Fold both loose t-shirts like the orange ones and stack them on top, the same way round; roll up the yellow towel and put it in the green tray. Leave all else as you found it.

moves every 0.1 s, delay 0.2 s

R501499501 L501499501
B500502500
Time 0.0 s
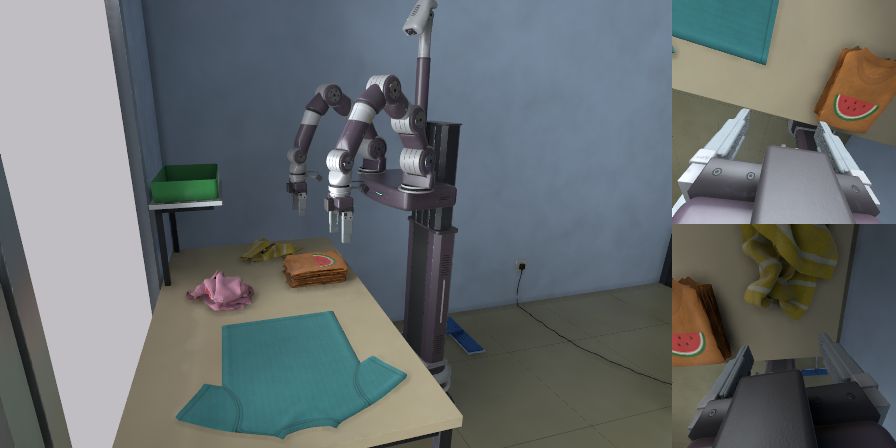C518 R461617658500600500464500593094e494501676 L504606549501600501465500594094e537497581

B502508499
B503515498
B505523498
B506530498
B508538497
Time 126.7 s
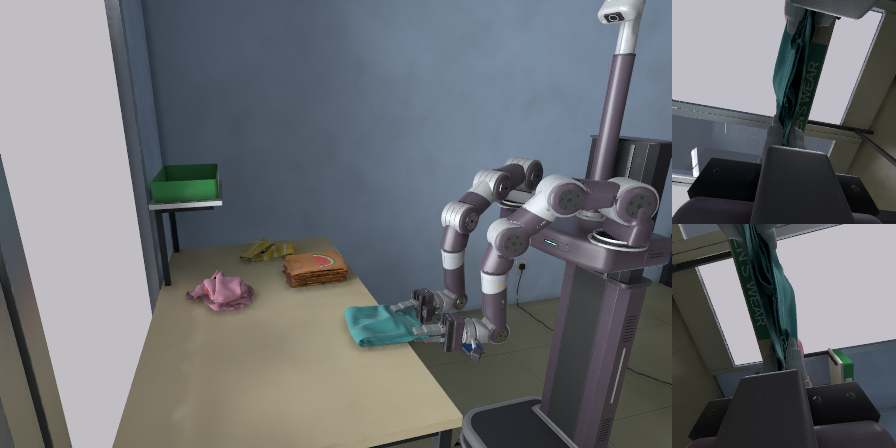C518 R542658523408500460500400500011e595589545 L553658493401500487500600500009e613590501

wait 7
R499493500502499494500 L499492500502501494500
R498486499503499488500 L498484499504501488500
R498483499504499486500 L498481499504501485500
R498483499504499485500 L499481499504501485500
R498482499504499485500 L499480499504501485500
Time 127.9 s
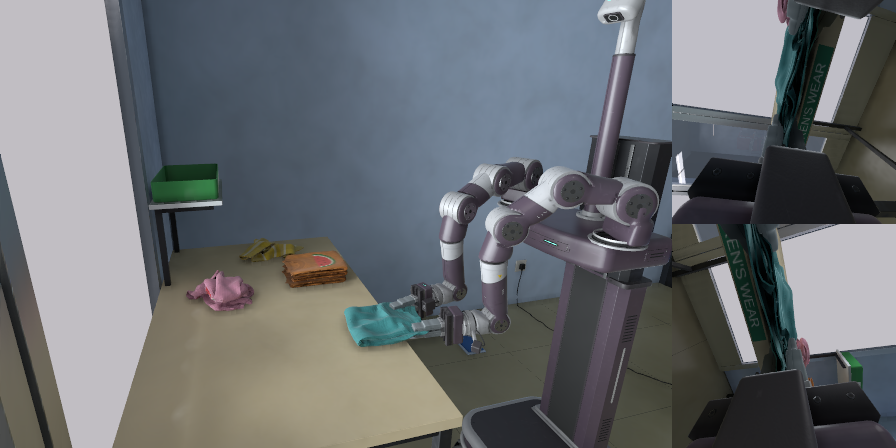C518 R541654523409512460489401497011e592581544 L553654493401512489511599503009e611581500

R499481499504499485500 L499479499505501485500
R499481499504499485500 L499478500505501485500
R499480499504499485500 L499478500504501485500
R499479499505499485500 L498477500504501485500
R499478499505500485500 L498475499504500486500
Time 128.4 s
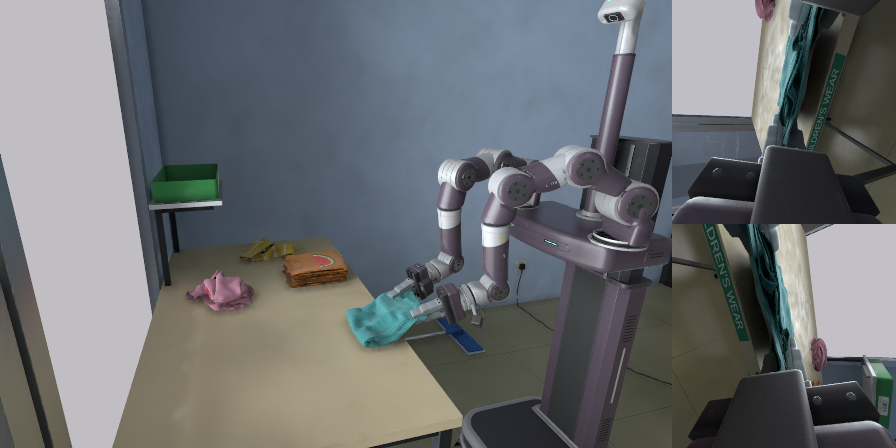C518 R540645522417538460463408490011e590557545 L552643493408538492537592510009e609555497

R499478500505501486500 L498474499504500486500
R499477500505501486500 L498474500504500486500
R498476500505501486500 L498474500504500486500
R499476500505501486500 L499473500504500486500
R501477500505500486500 L500474500503500485500
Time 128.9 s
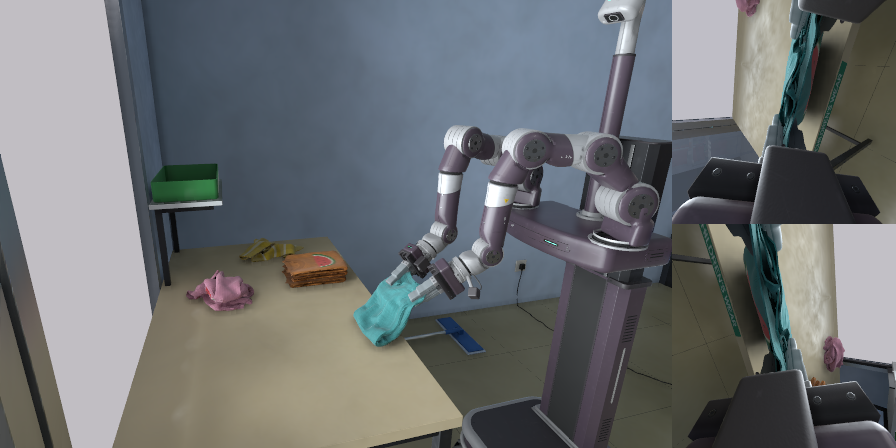C518 R539633521429561464441421484011e593533549 L551630492420560496559579516009e614531495

R502478501505500486500 L501475500503499486500
R503479502505501488500 L503477500503499487500
R505480502505501489500 L505478501502499487500
R507480503505501489500 L506478502501499488500
R509480502505501489500 L508479503501499488500
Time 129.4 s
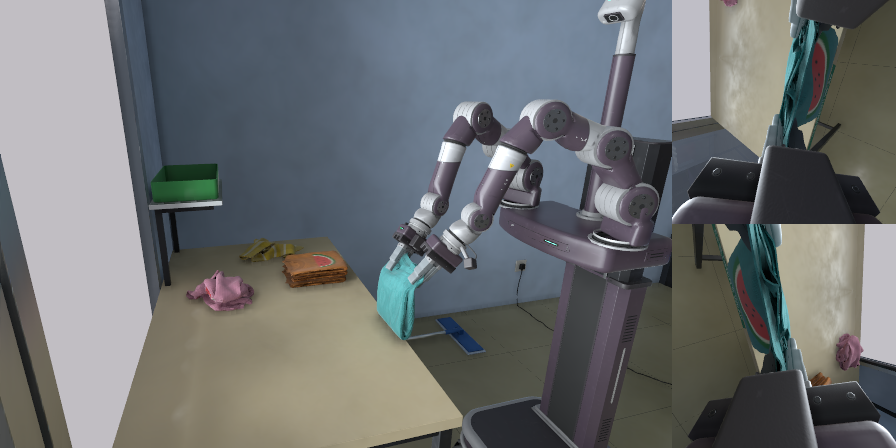C518 R540622522445579471424439479011e600516554 L551618492438578499577561521009e623514494

R512482501505501489500e506492502 L509481503502499488500e505485501
R512485503505501490500e509490504 L509483504501499490500e504487501
R512486504505501491500e508493503 L510485504501499490500e504491502
R514487504505501490500e507494502 L512487504501499488500e504495501
R516488504505501490500e506493503 L514487505502499489500e504495501
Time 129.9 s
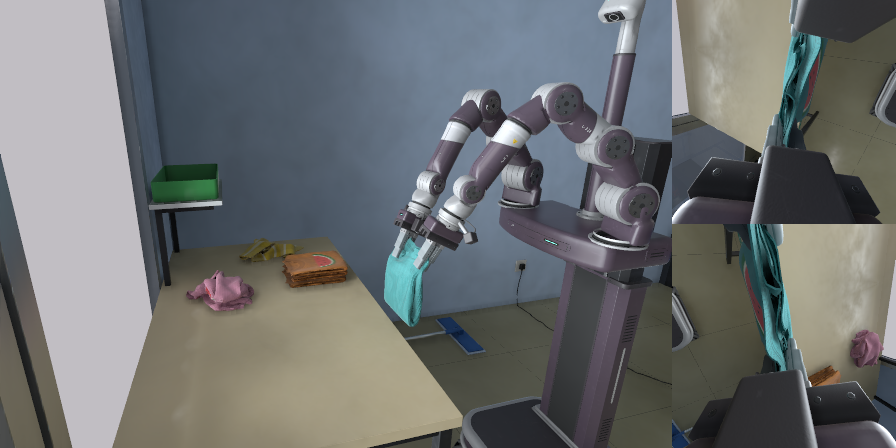C518 R545613523461590478413457476011e606508557 L555608493455589499587544523008e628505494

R519489505504500491500e506493502 L516488506502499491500e505495501
R522490506503500491500 L520490506502500491500e508494501
R526491507502500491500 L524490507502500491500e509493501
R529492508502500491500 L527491508503500491500e511491501
R531491509503500492500 L530491509503500492500e512491501
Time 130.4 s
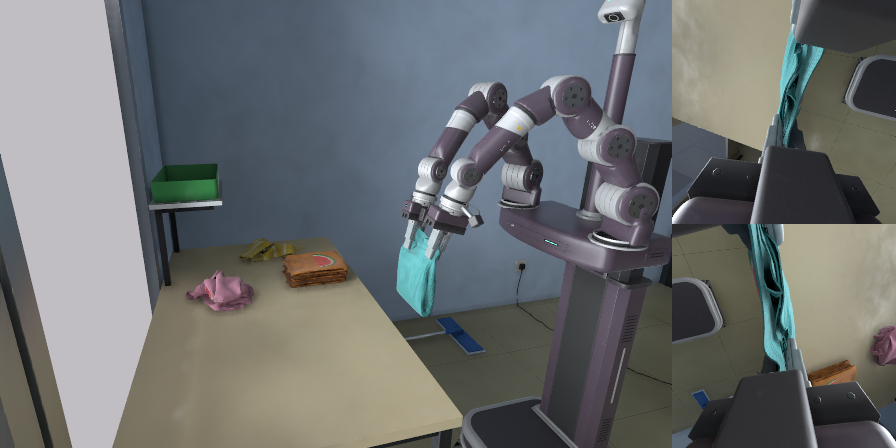C518 R555607526477596485407473474011e611503559 L564602496472596501593527525008e632501495

R533493510503500491500 L532492510502500492500e513491502
R534494510503500491500 L533493510502500491500e513492502
R533496509502500491500 L532495509503500491500e511494501
R532497509502500491500 L530496508503500491500e510495501
R529498508502500492500 L528498508502500492500e509495501
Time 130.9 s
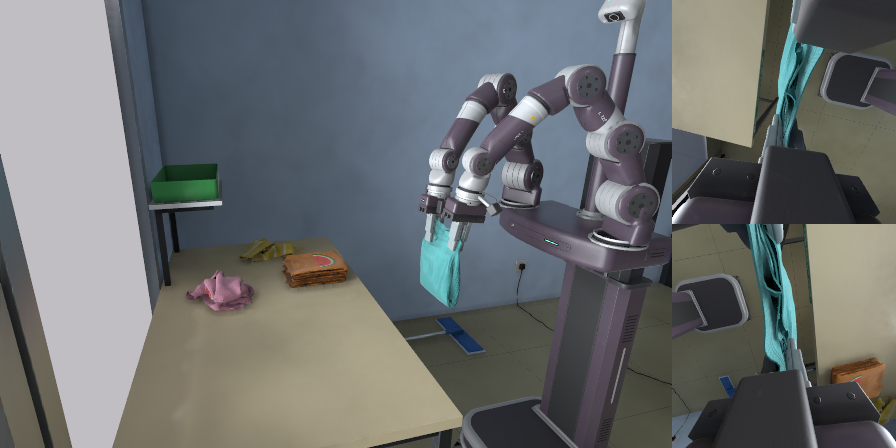C518 R572603531491599489404488474011e618497562 L580597500487599505596511526008e640496496

R528499508502500494500 L527499508502500494500e509495502
R527499508501500495500 L526499508502501495500e510495501
R527499508501500495500 L525499508502501495500e510495501
R526499508501500495500 L525498508502500496500e510495501
R526499508501500495500 L525498507502500496500e510495501
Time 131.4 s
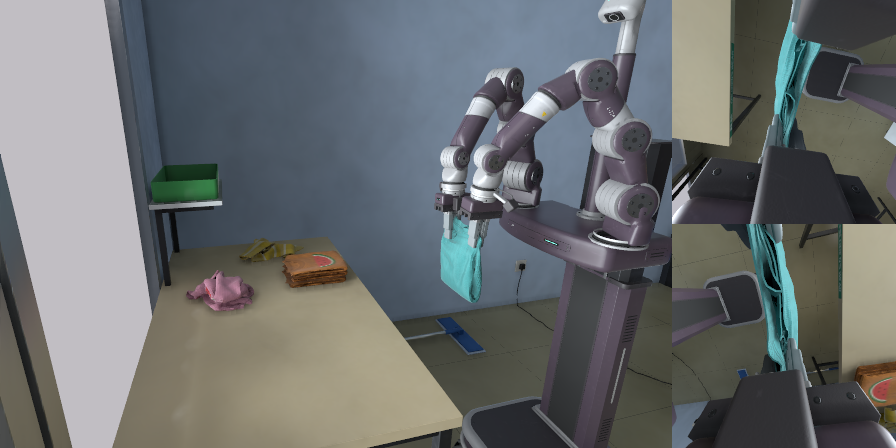C518 R587602535502600491403500474011e624493565 L595597504498600509597499526008e646493497

R526499507501499495500 L525499507502500495500e510496501
R525499507501499495500 L524499507502500495500e509497501
R525499507501500495500 L524499507501500495500e510497501
R524499508501500495500 L524498507501500496500e510496501
R524499508501500495500 L524499507502500496500e510496500
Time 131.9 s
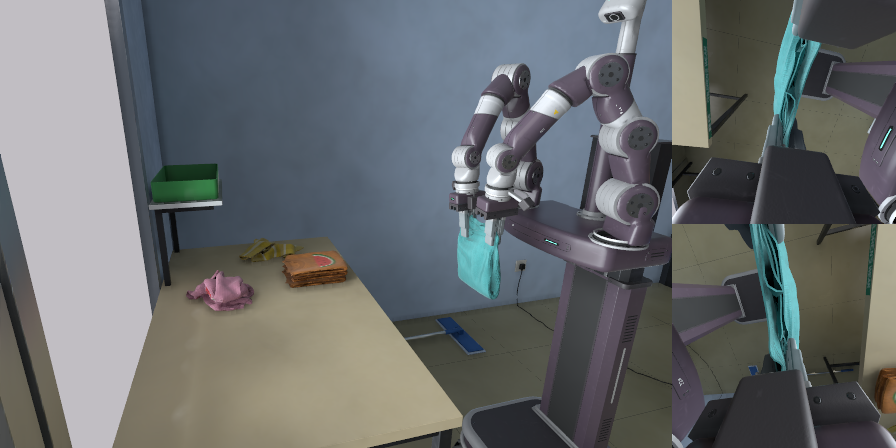C518 R601602538511599493404508474011e630490568 L609596508506599512596491526008e653490497

R524499507501500495500 L523499506502500495500e508497500
R518499505501500496500 L518499504e506498500
R509499503 L509499502501500498500e503499500
Le500500500
hold
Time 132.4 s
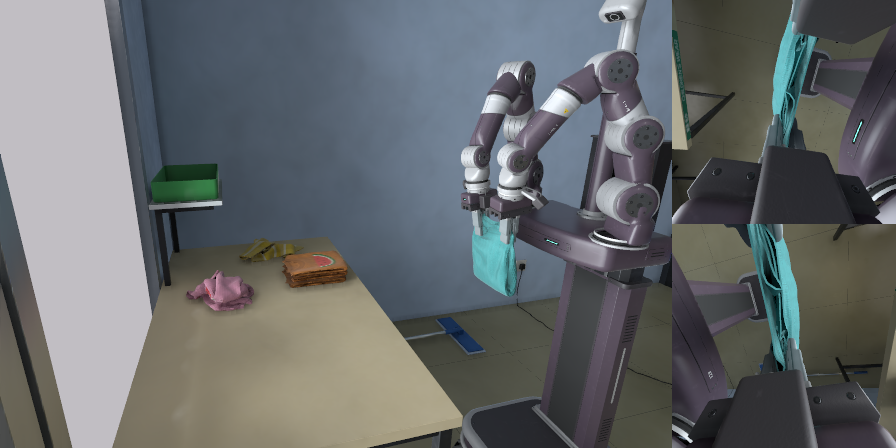C518 R611601541517598494405515474011e633488569 L619596511512598513595485526008e657488498

hold
hold
R501499500501500499500
hold
hold
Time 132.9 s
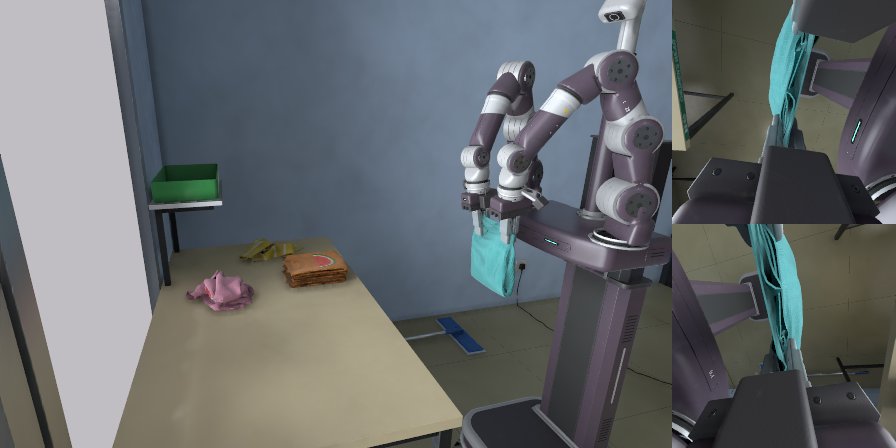C518 R611601541517598494405515474011e633488569 L618596511512598514595484526008e657488498

hold
hold
hold
hold
hold
